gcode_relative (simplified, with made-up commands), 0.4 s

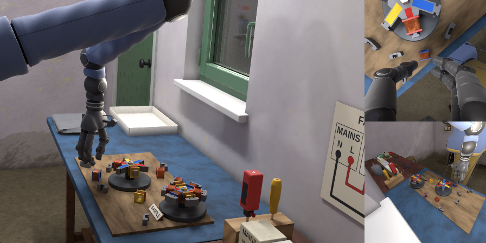R 498 160 96, 0 0 -100, -75 -66 0, 34, tips 0 -29 177, 15 27 178, -15 27 178. Base. Camera 142 -1367 690, 40 88 -27, 92 -39 8

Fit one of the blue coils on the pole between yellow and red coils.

G91 G1 X-3.0 Y1.2 Z-4.1 A0.0 B0.0 C0.0 S34.4
